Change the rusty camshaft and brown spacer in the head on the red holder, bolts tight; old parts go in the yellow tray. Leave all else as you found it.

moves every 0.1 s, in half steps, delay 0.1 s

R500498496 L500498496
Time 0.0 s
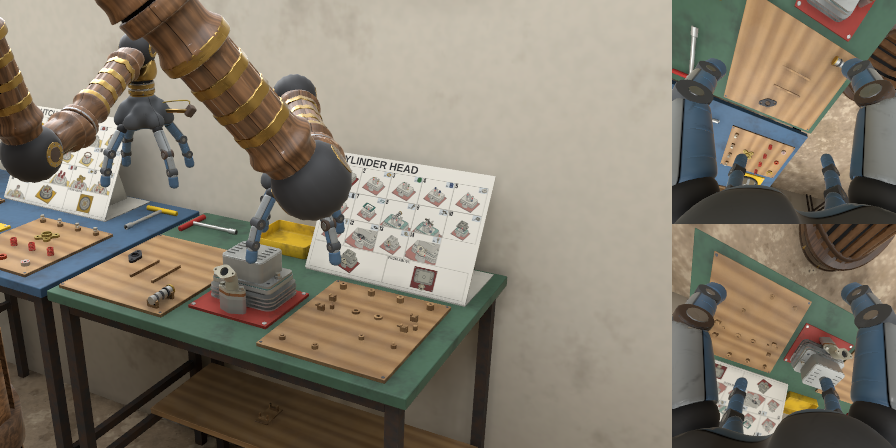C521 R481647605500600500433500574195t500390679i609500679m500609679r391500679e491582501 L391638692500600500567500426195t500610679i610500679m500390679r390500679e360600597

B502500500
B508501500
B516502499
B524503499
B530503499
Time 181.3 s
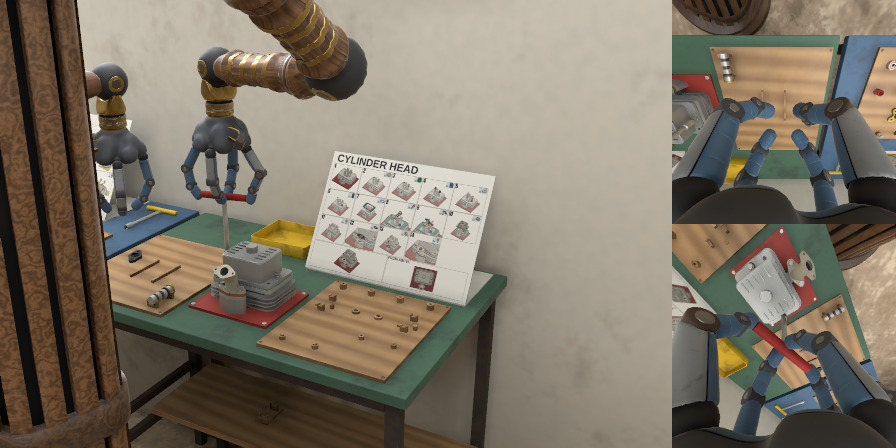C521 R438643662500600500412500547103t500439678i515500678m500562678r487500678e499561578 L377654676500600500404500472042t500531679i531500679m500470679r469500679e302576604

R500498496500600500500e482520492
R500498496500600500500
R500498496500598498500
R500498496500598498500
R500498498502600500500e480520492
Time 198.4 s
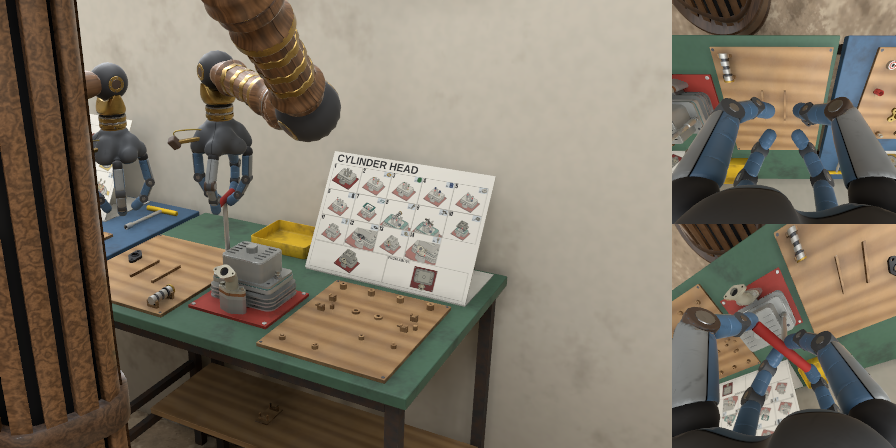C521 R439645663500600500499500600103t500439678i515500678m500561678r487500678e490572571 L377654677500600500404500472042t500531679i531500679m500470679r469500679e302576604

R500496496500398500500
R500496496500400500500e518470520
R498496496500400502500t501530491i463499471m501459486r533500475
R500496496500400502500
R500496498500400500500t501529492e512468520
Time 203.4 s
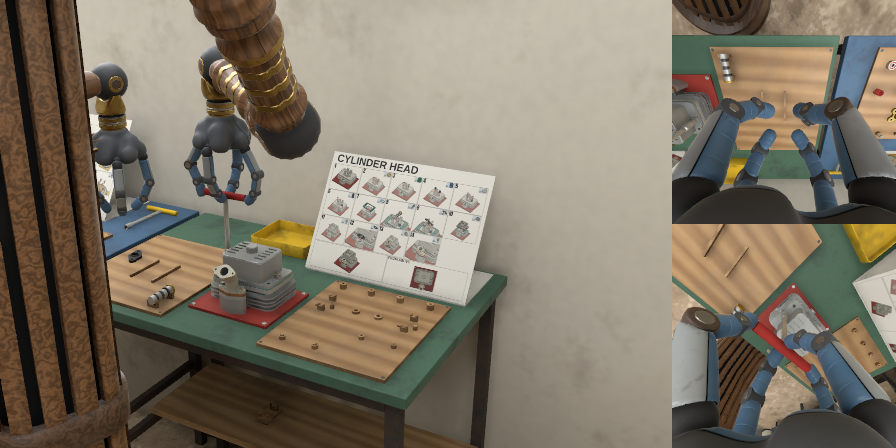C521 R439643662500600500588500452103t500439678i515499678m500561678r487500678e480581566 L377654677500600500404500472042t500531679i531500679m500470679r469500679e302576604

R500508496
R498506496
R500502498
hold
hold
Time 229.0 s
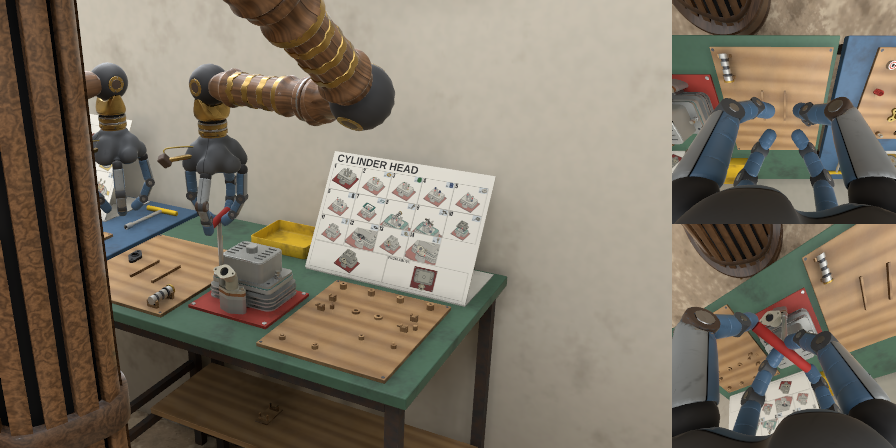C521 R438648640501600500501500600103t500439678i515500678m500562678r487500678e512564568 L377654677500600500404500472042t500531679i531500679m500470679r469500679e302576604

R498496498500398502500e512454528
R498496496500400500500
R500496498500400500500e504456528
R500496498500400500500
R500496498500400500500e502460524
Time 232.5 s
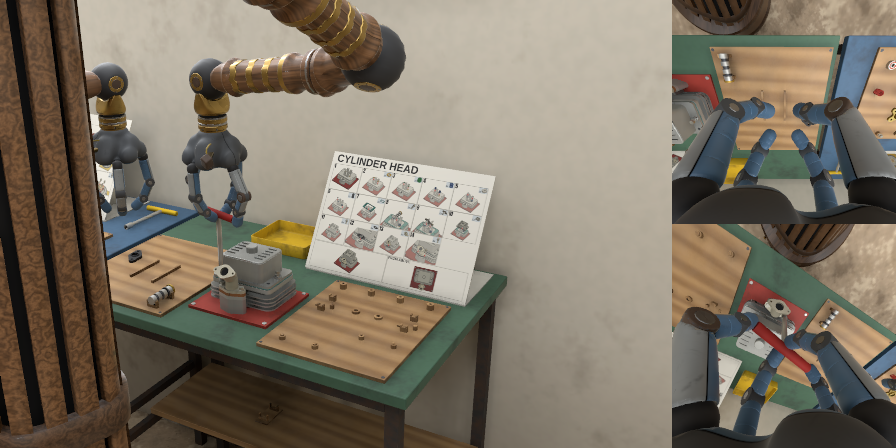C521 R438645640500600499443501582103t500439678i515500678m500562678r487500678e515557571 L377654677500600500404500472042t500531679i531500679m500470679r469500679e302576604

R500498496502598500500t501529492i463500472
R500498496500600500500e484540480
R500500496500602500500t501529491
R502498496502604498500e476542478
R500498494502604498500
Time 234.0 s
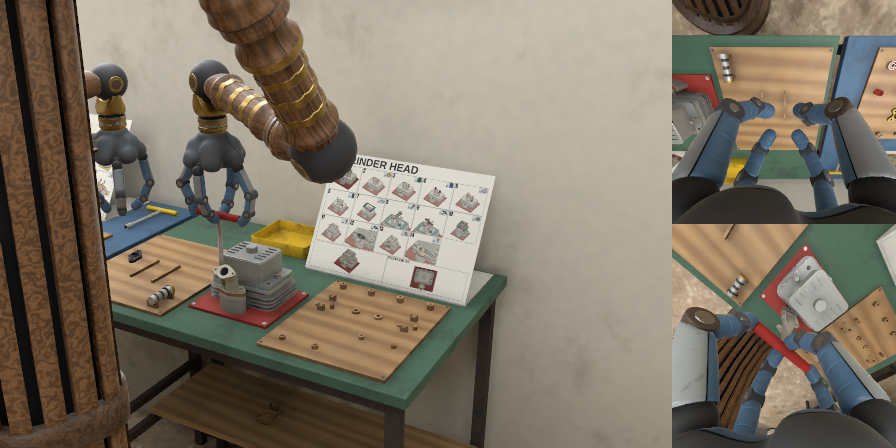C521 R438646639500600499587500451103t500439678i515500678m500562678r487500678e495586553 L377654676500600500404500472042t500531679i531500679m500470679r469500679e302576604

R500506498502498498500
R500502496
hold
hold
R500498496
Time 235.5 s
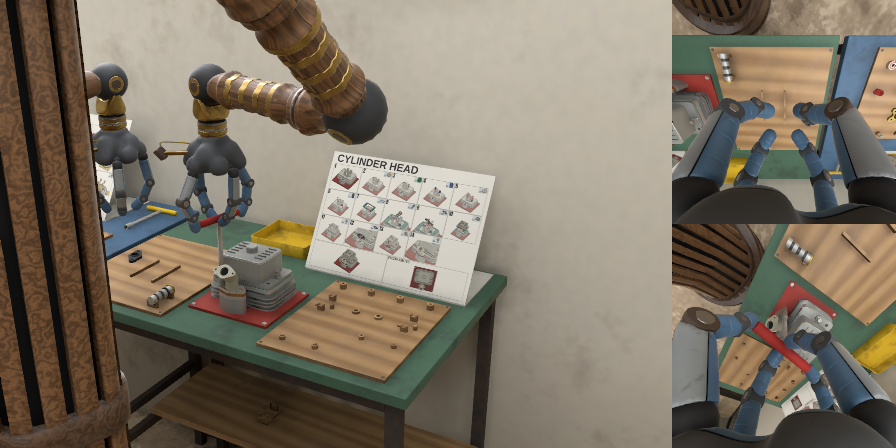C521 R438648640501600500550500587103t500439678i515500678m500561678r487500678e510569565 L377654676500600500404500472042t500531679i531500679m500470679r469500679e302576604

R498496498500400502500
R500496498498400502500e514454530
R498496496498398500500
R500496496500398500500t501530491m502459486e510456528
R500496496500400502500
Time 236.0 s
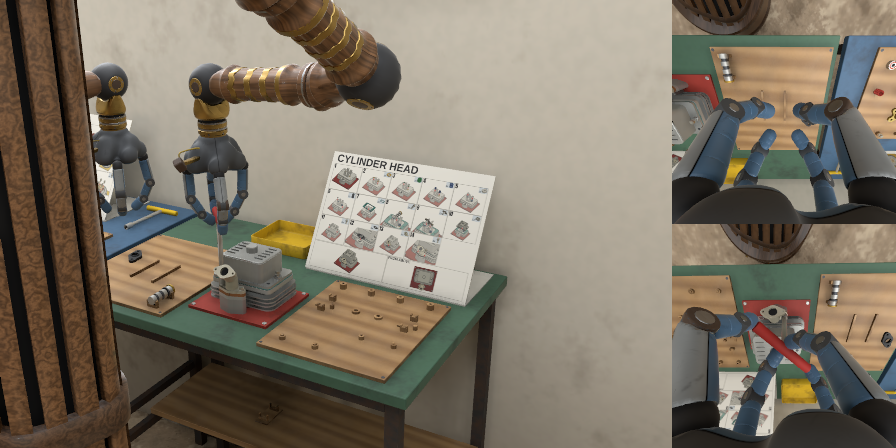C521 R438648640501600500455501589103t500439678i515500678m500561678r487500678e514556572 L377654677500600500404500472042t500531679i531500679m500470679r469500679e302576604

R500496496498400500500t501529491e504456526
R498496496498400500500
R500496498498402500500e500462522
R500496498500402500500
R500498496500404500500e496464522
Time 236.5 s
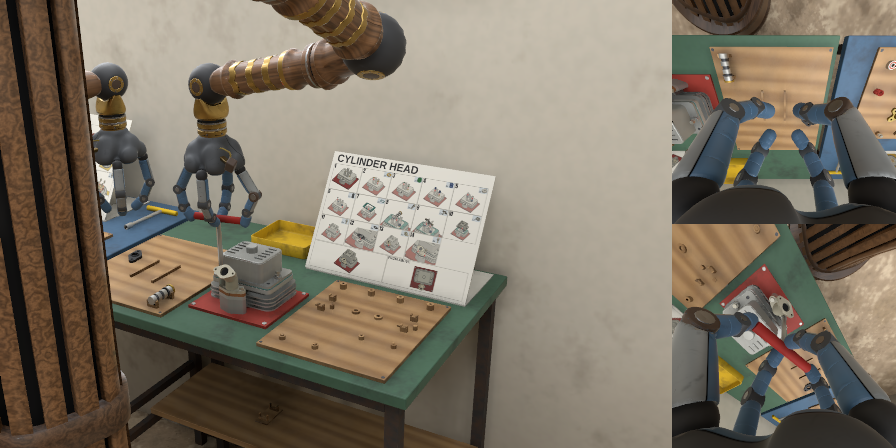C521 R438648640501600500401501514103t500439678i515500678m500561678r487500678e516546578 L377654677500600500404500472042t500531679i531500679m500470679r469500679e302576604

R500496496498404500500
R500496496498404500500e494466520
R500498496500404500500
R500496496500404502500e494472516
R500496496500406500500
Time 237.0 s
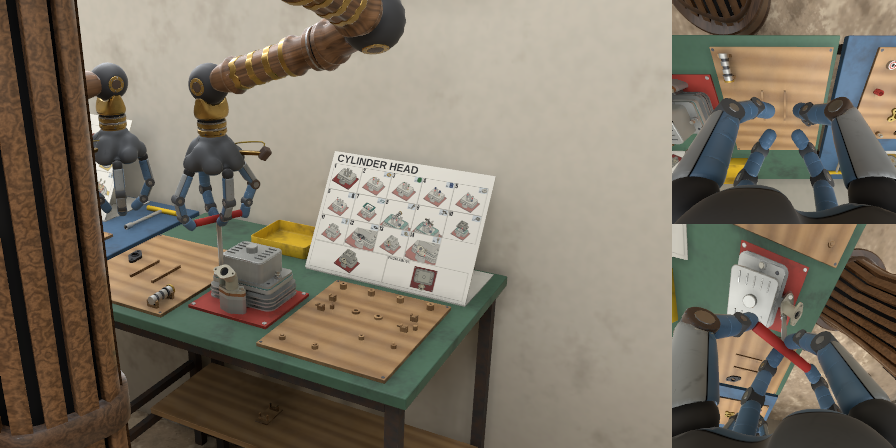C521 R438648639501600500430500429103t500439678i515500678m500561678r487500678e515537582 L377654677500600500404500472042t500531679i531500679m500470679r469500679e302576604

R500496496500404500500e490470518
R500496496500404500500
R500498496498412500500
R500496498
R502494498500498500500e496494504
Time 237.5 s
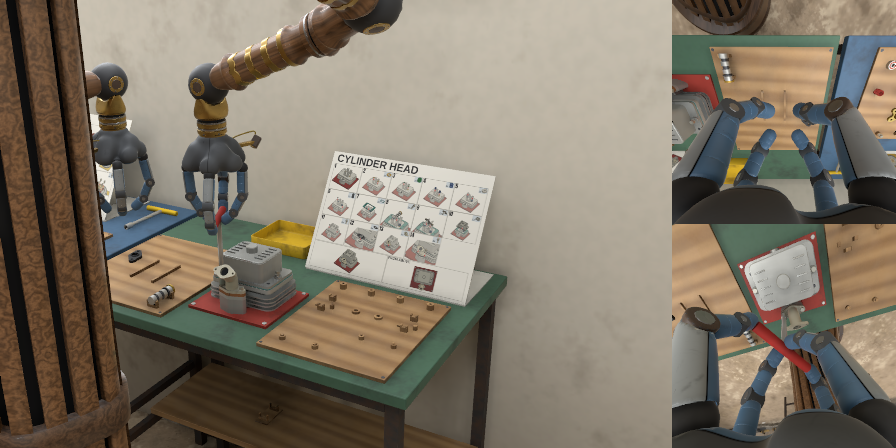C521 R438647640501600500507500400103t500439678i515500678m500561678r487500678e514531586 L377654677500600500404500472042t500531679i531500679m500470679r469500679e302576604

R502488496
R500486496500512500500
R500488496500542500500
R500492496500576500500e504518492
R498496498500592500500e502522490
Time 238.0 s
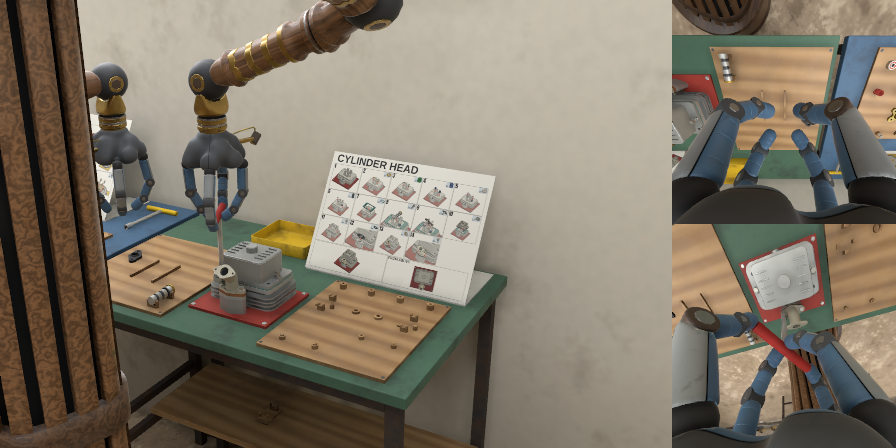C521 R438645639501600500482500402103t500439678i515500678m500561678r487500678e515532584 L377654677500600500404500472042t500531679i531500679m500470679r469500679e302576604

R500498498502596500500
R500498498502596500500e502528488
R500498496500594500500
R498498498500594500500e498530488
R500498496500596498500
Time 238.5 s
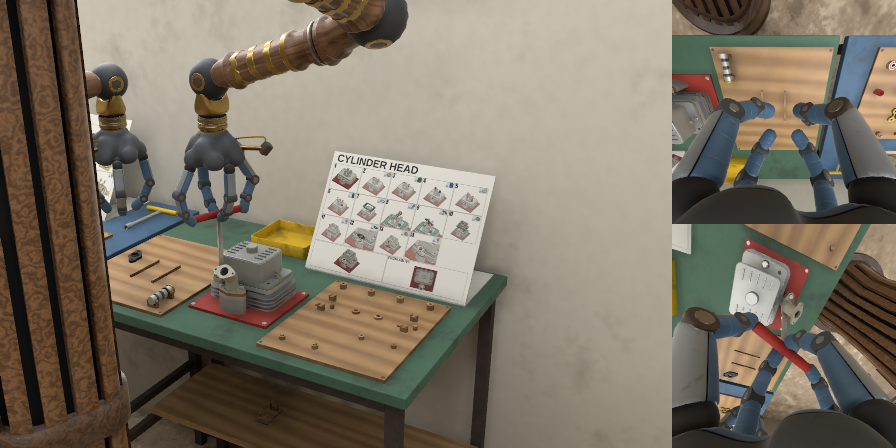C521 R438645640500600500411500454103t500439678i515500678m500561678r487500678e517540580 L377654677500600500404500472042t500531679i531500679m500470679r469500679e302576604

R500498498500596500500e496530488
R500498498502596500500
R500498496502598500500
R500498496500598500500e494536484
R500498498500598500500
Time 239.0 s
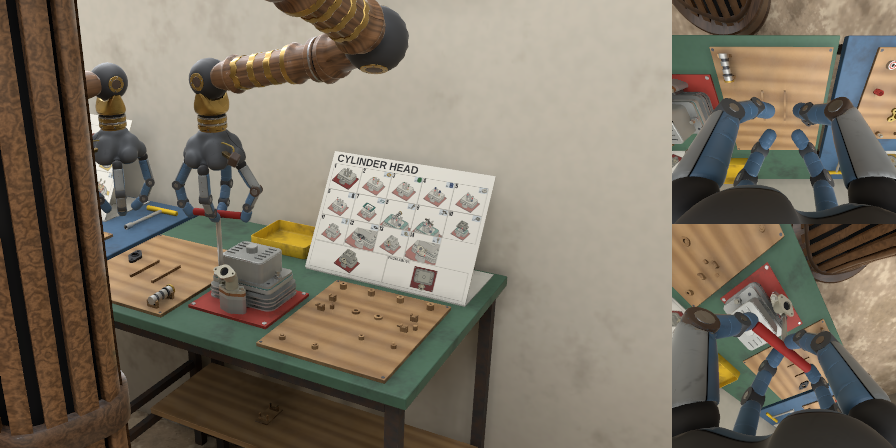C521 R438645640500600500411500545103t500439678i515500678m500561678r487500678e516550575 L377654677500600500404500472042t500531679i531500679m500470679r469500679e302576604

R500498498500600498500e488536484
R500498496500600498500
R500498496502598500500e488538480
R500500496502598500500
R500498496502600500500e484540478
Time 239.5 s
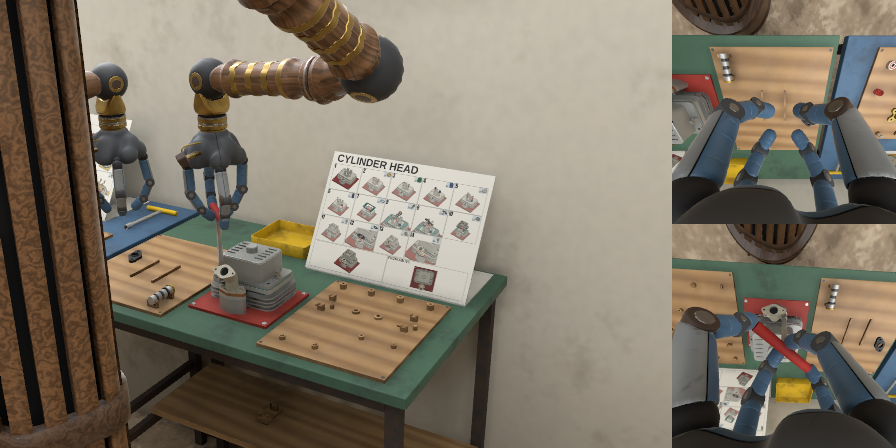C521 R438645640500600500486500599103t500439678i515500678m500561678r487500678e514561569 L377654677500600500404500472042t500531679i531500679m500470679r469500679e302576604

R500498496502600500500
R500498498500600498500e478540480
R500500496500602498500
R498498496502604500500e474542476
R498498496502604500500
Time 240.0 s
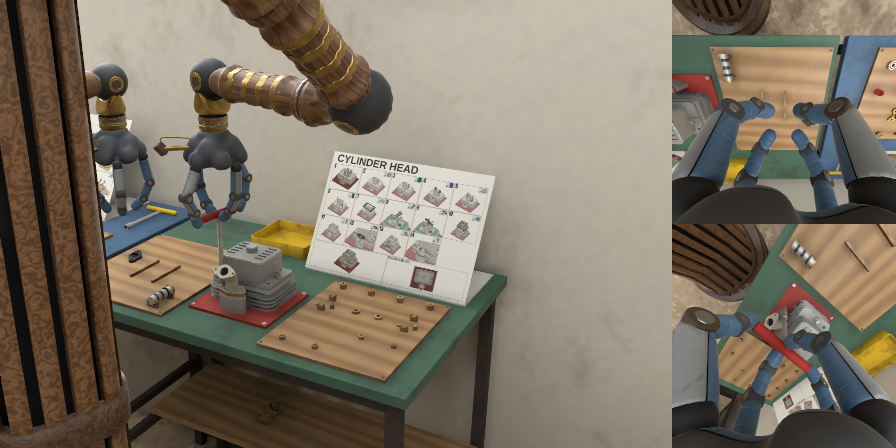C521 R438645640500600499575500567103t500439678i515500678m500561678r487500678e508573562 L377654677500600500404500472042t500531679i531500679m500470679r469500679e302576604

R500498496502604498500e468538476
R500498494500604498500
R500498496500604500500e464536479
R500500496502602498500
R500500496502572498500
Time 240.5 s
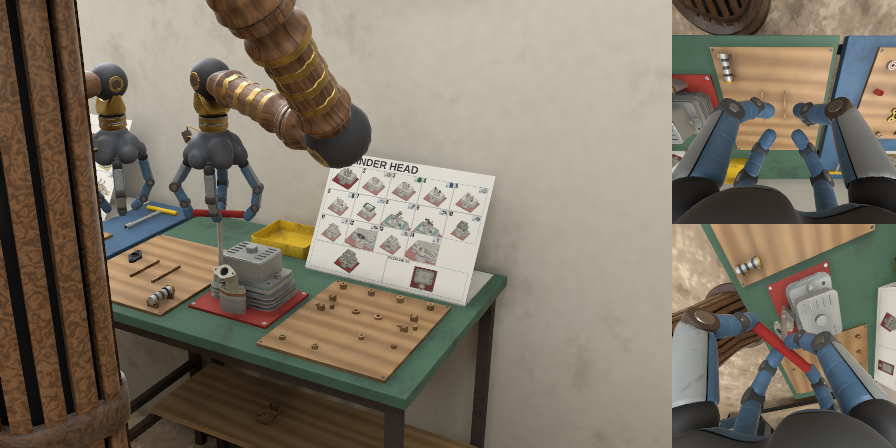C521 R438645640500600499596500472103t500439678i515499678m500561678r487500678e498584555 L377654677500600500404500472042t500531679i531500679m500470679r469500679e302576604

R498504496502528498500
R500506498
R500508498e502494506
R500506496
hold
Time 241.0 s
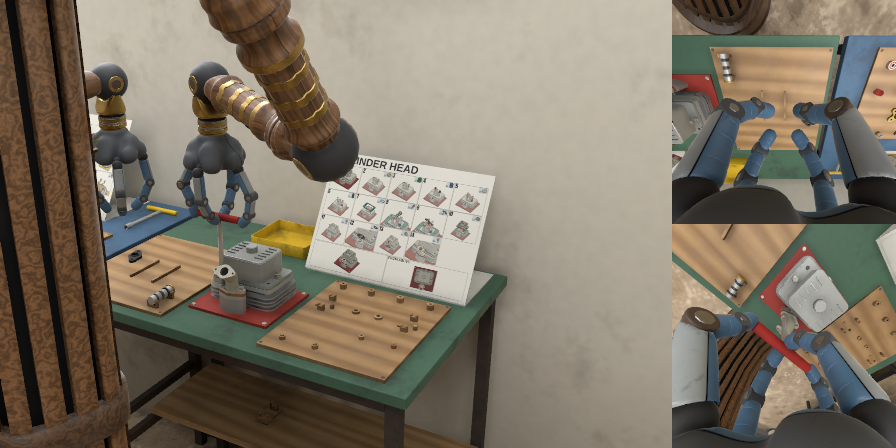C521 R438647640501600500587499451103t500439678i515499678m500561678r487500678e496585553 L377654677500600500404500472042t500531679i531500679m500470679r469500679e302576604

R500498496500500500500
hold
R500496496500498500500
R500498496500468500500
R500498498500424498500e526470526
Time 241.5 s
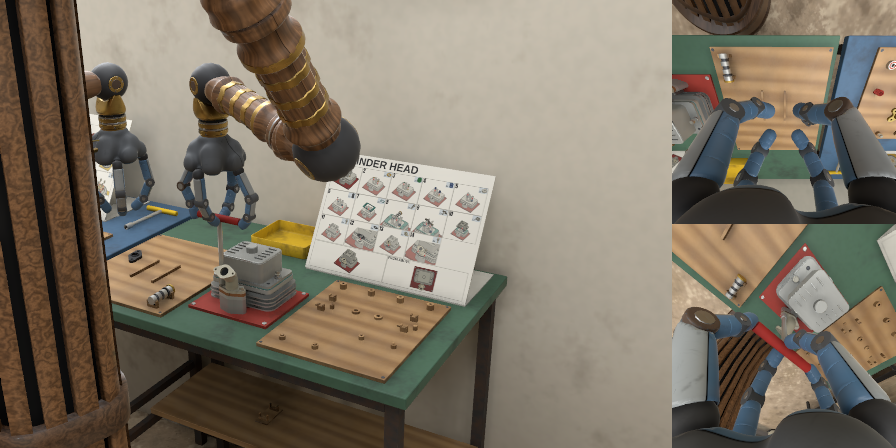C521 R438647639500600500589500455103t500439678i515499678m500561678r487500678e497585554 L377654677500600500404500472042t500531679i531500679m500470679r469500679e302576604

R500498498500400498500
R500498498498394500500e535456533
R500496498498394500500
R500496498498394500500e531452534
R500496498498394502500
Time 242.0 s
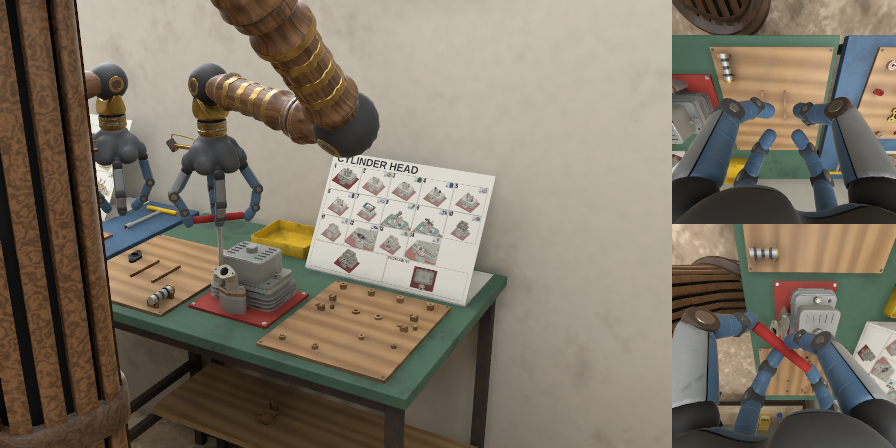C521 R438647640501600500588499547103t500439678i515499678m500561678r487500678e507574562 L377654677500600500404500472042t500531679i531500679m500470679r469500679e302576604

R500496498500398502500e524454530
R498496496500400500500t501529492i464500474m500459486r532499476
R498496496498398500500e516454530
R498496496498398500500t501529492i464500473
R500496496498400500500t501530491i463500472m501459486e512454528
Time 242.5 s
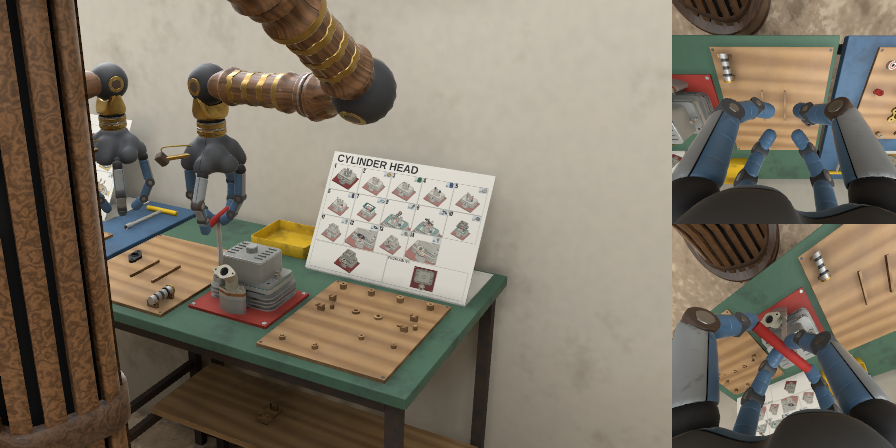C521 R438647640501600500508500600103t500439678i515500678m500561678r487500678e513562569 L377654677500600500404500472042t500531679i531500679m500470679r469500679e302576604

R500496496498400502500
R500496496498400502500t501530491i464500473e508456526
R500496496500400500500t501529492
R500496496500402500500t501529492e502458526
R500496496498404500500t501529492
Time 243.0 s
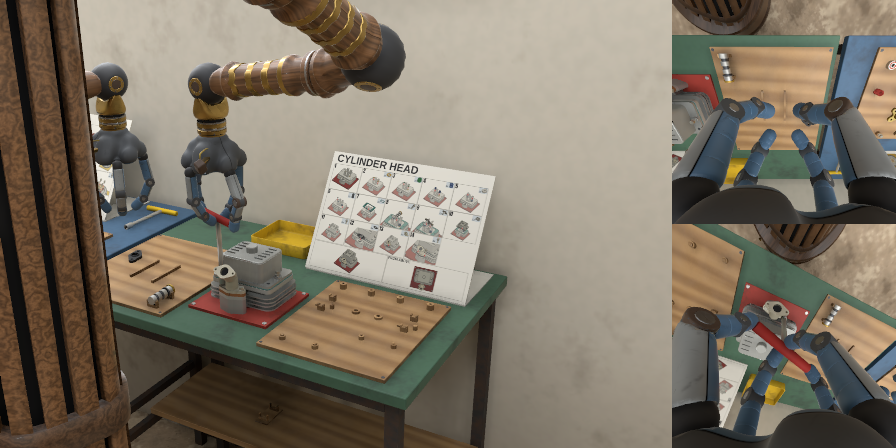C521 R438647639501600500422500563103t500439678i515500678m500561678r487500678e516550575 L377654677500600500404500472042t500531679i531500679m500470679r469500679e302576604

R500496498498404500500t501530491e498464522
R500498496498404500500
R502496496500404500500t501529492e498464520
R502496496500404502500
R500498496498404500500t501530491e494468518
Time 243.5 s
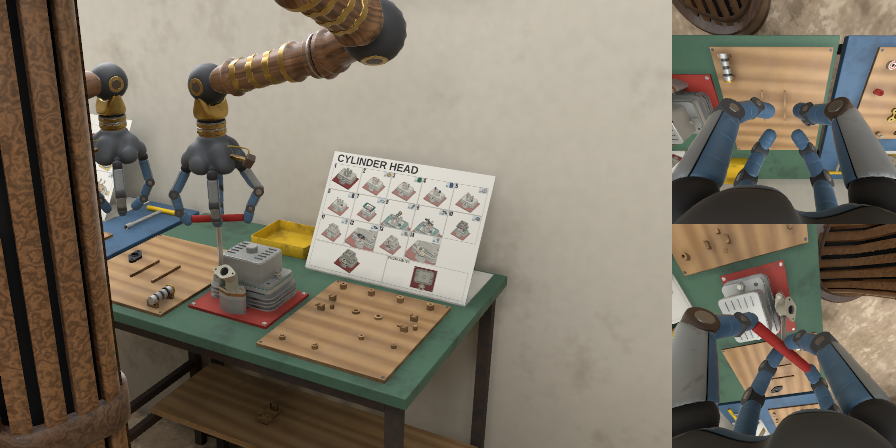C521 R438647639501600500403501475103t500439678i515500678m500561678r487500678e516540580 L377654677500600500404500472042t500531679i531500679m500470679r469500679e302576604

R500496498500404500500t501529492
R500496498500404500500t501529492m502459486e492468518
R500498496498404500500t501529491i464500472
R500496496498404500500e492474514
R500496496500404502500t501529491i465500473
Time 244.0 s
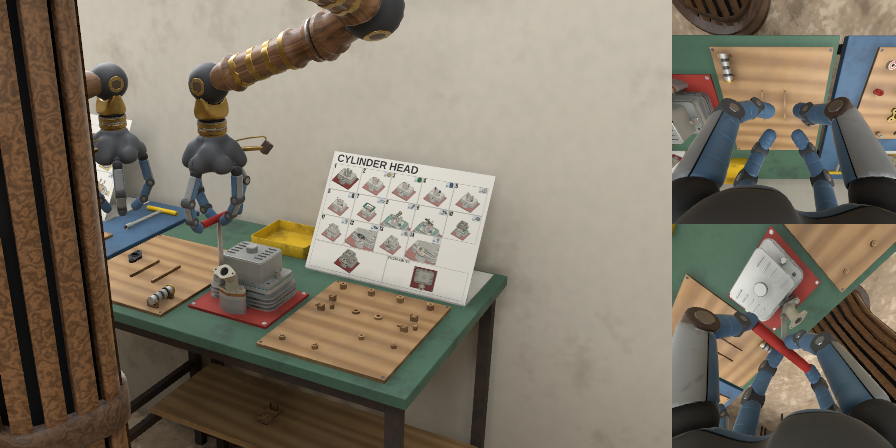C521 R438647639501600500462500407103t500439678i515500678m500561678r487500678e515532585 L377654677500600500404500472042t500531679i531500679m500470679r469500679e302576604

R500496498500416502500e492478512
R502496496
R500494496500500500500
R500488496
R500484496500514500500
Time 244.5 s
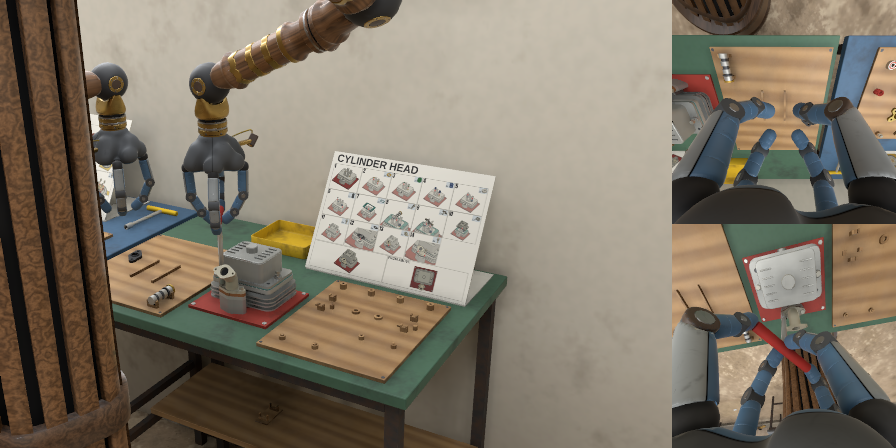C521 R438647639500600500505500400103t500439678i515500678m500561678r487500678e515529586 L377654677500600500404500472042t500531679i531500679m500470679r469500679e302576604

R500488498498546500500
R500494498498580500500e500518494
R500496496500594500500
R498496496502594500500e502524490
R500498496500594498500
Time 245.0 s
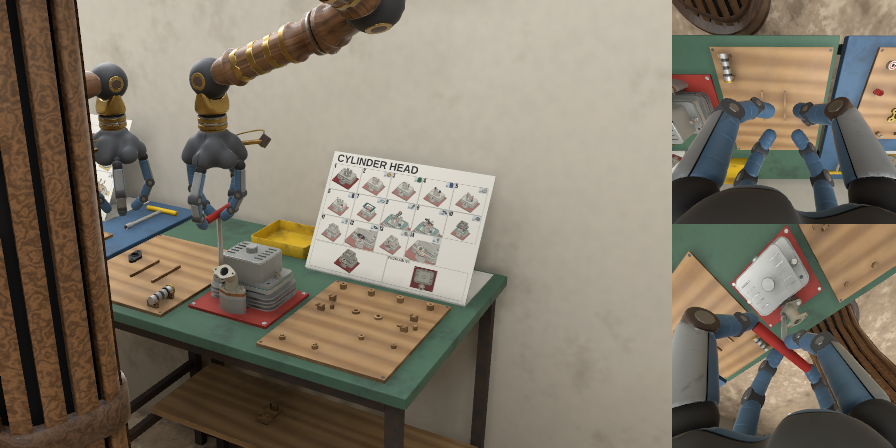C521 R438645639500600499446500416103t500439678i515500678m500561678r487500678e516533583 L377654677500600500404500472042t500531679i531500679m500470679r469500679e302576604

R500498496500596500500e500528488
R500500496502596500500
R498498498502594500500
R498498496500594500500e496530490
R500498498500596500500
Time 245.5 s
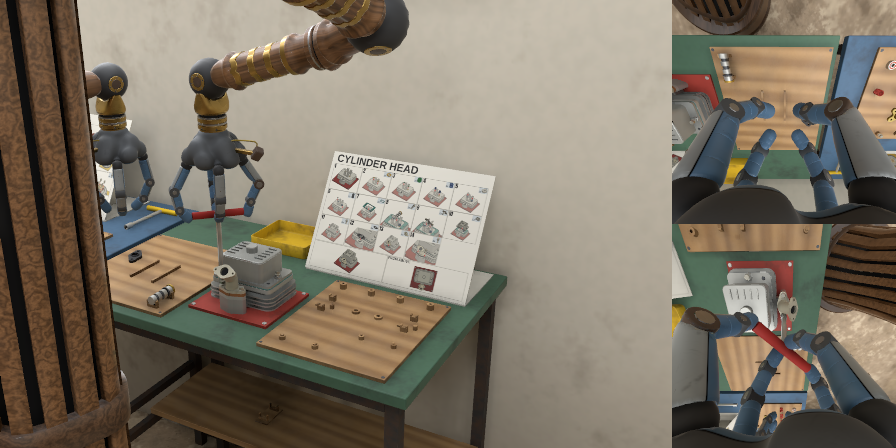C521 R438645639500600500400500491103t500439678i515500678m500561678r487500678e517542579 L377654677500600500404500472042t500531679i531500679m500470679r469500679e302576604

R500498498500598498500
R500498496500598498500e492536484
R500498498502598500500e494532484
R500498498502600500500
R498500496500600500500e490538482
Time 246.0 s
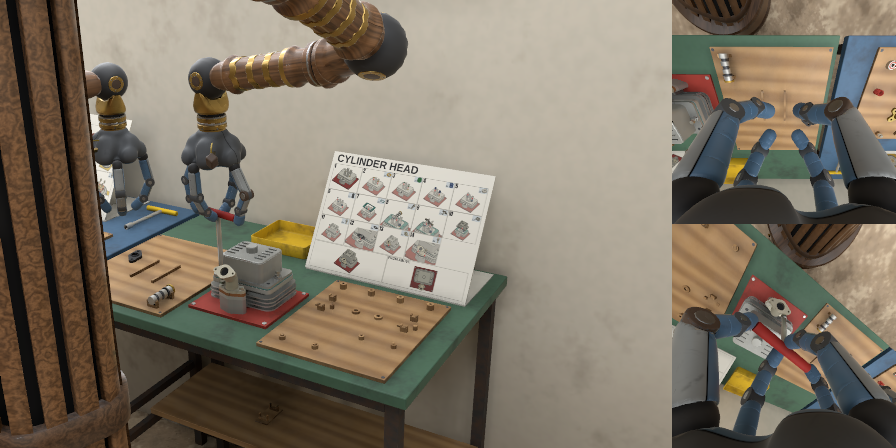C521 R438645640500600500435500576103t500439678i515500678m500561678r487500678e516552574 L377654677500600500404500472042t500531679i531500679m500470679r469500679e302576604

R500498496500600500500
R500498498502598500500
R500498498502598500500e484540480
R500498496500600498500t501529491i464500472r532500476
R500498496500602498500t501529491e480538480
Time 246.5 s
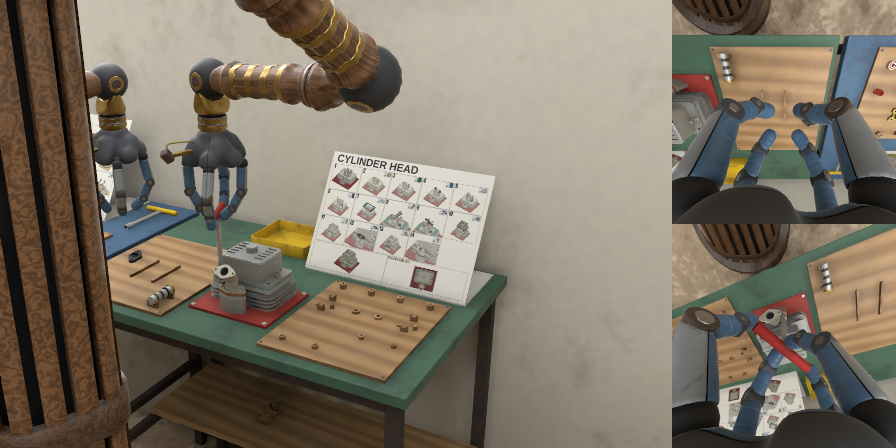C521 R438645640500600500526500597103t500439678i515500678m500561678r487500678e512564567 L377654677500600500404500472042t500531679i531500679m500470679r469500679e302576604

R500500496502602500500t501530491i464500473
R502498498502604498500e476542476
R500498496500604498500
R500498496502604500500t501529492e470540476
R500498496502604500500t501529492
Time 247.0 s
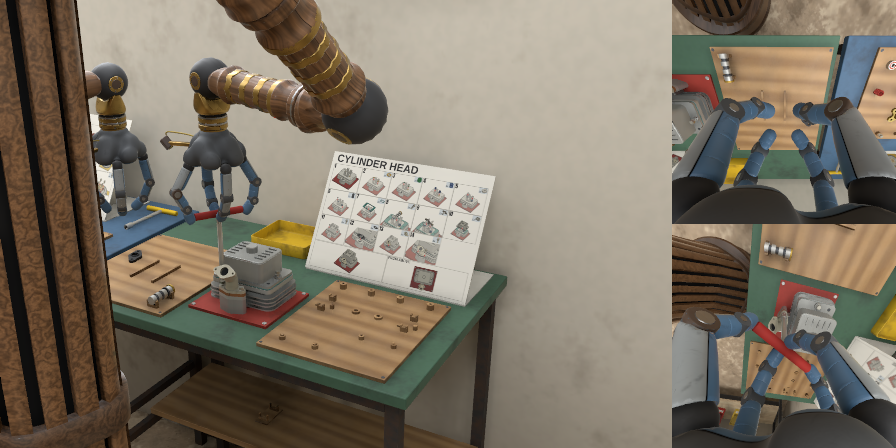C521 R438645640500600499595500530103t500439678i515500678m500562678r487500678e505576560 L377654677500600500404500472042t500531679i531500679m500470679r469500679e302576604

R500498496502604498500t501529491e466536479
R500500496500600498500
R500500496502568498500
R498504496
R500506496
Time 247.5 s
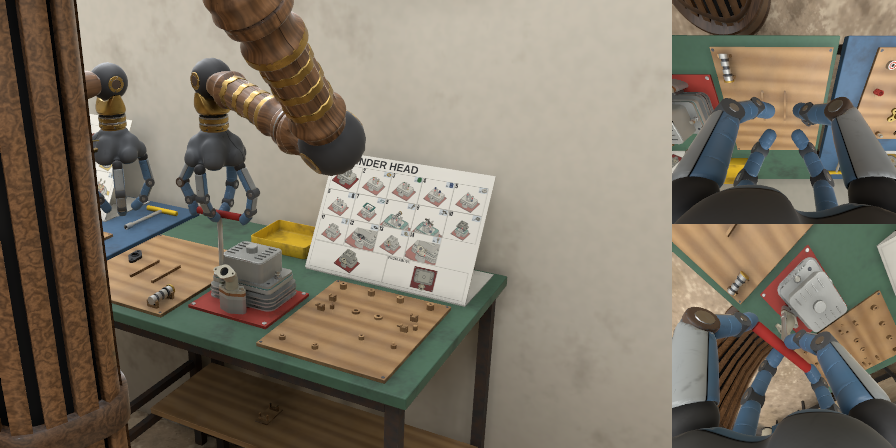C521 R438645639500600500587500451103t500439678i515500678m500561678r487500678e498584554 L377654677500600500404500472042t500531679i531500679m500470679r469500679e302576604

R502508498
R500506498500500500500
hold
hold
R500498496
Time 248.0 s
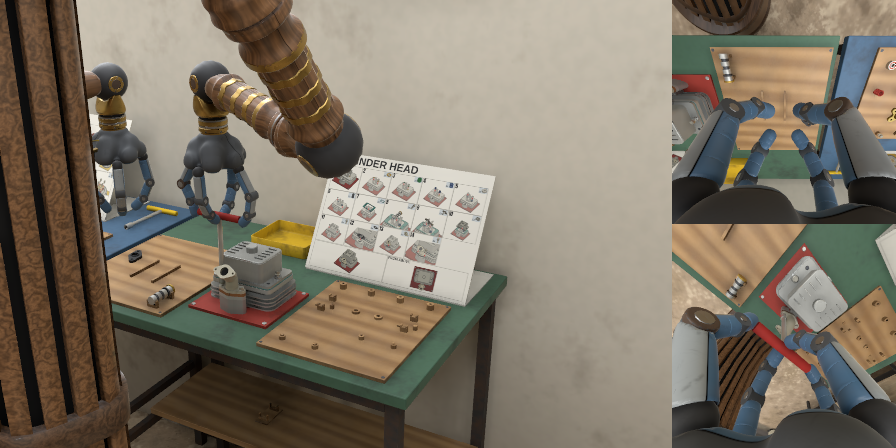C521 R438646640500600500587499451103t500439678i515500678m500562678r487500678e498584554 L377654676500600500404500472042t500531679i531500679m500470679r469500679e302576604

R500490496e504492508
hold
hold
R498498494
R498498496
hold
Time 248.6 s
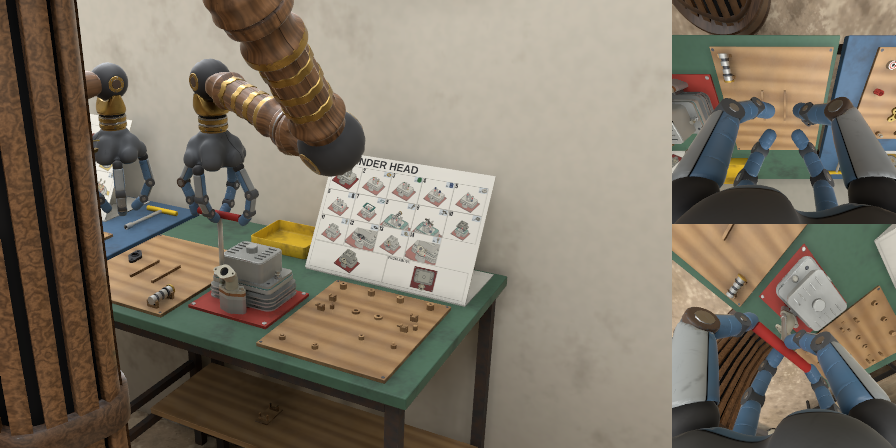C521 R438645639500600500587499452103t500439678i515500678m500562678r487500678e498584555 L377654677500600500404500472042t500531679i531500679m500470679r469500679e302576604

hold
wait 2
R500498498
R500500498
R500504498
R500508496t501529492
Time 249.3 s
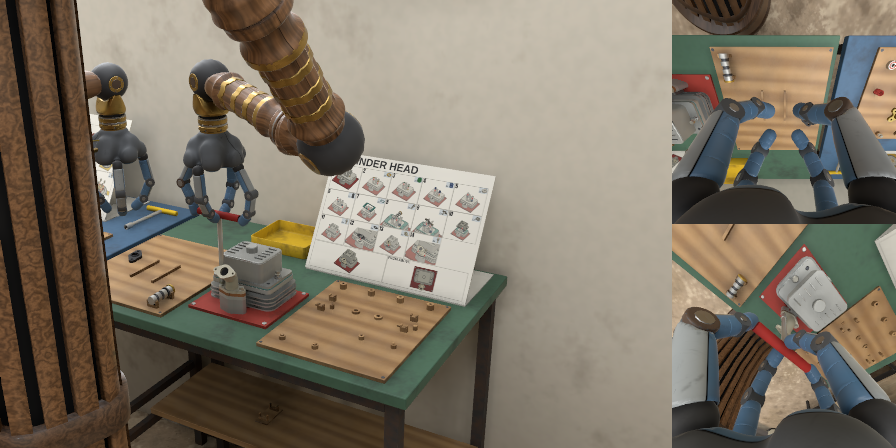C521 R438646640501600500588499452103t500439678i515500678m500562678r487500678e498584555 L377654677500600500404500472042t500531679i531500679m500470679r469500679e302576604

hold
hold
R500498498
hold
R500496496500494500500
R500496496500456500500e516482514
